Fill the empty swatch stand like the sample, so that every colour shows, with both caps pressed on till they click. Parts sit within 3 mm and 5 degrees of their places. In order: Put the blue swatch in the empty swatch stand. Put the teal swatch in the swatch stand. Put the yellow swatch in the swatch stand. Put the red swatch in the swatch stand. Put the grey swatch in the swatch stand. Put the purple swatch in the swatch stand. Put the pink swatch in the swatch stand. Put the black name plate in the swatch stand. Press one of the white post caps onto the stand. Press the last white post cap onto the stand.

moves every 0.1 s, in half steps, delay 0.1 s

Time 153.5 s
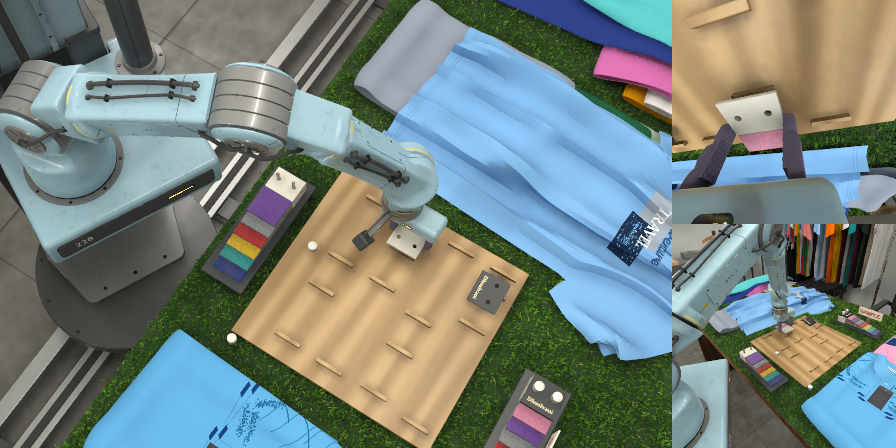C567 R535847395500600500415500553057e480737386

R466436503500562500500
R456476505502582500500
R454498505502590500500
R452500505500592500500
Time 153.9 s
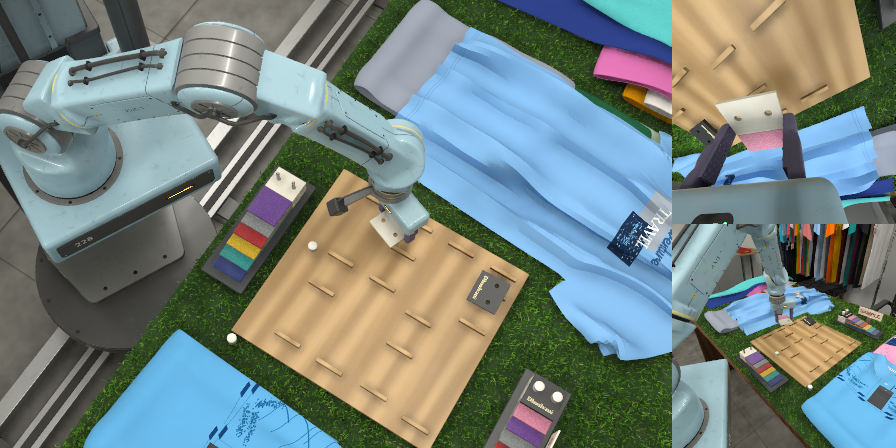C567 R528834396501600500447500585057e471723391

R452500505500592502500
R452502505500592502500
R452502505500592500500
R453502507500592500500
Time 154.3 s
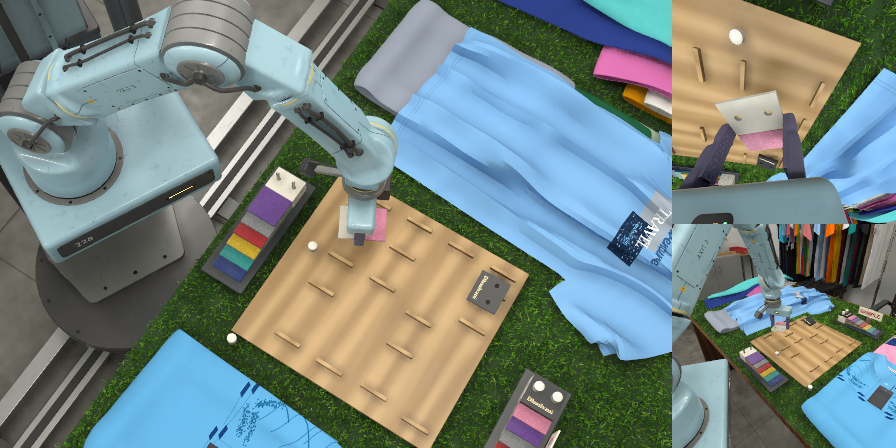C567 R517834397500600500515500599057e468718399

R452500505500592500500
R452500503500594500500
R452500505502592500500
R452502505502592500500
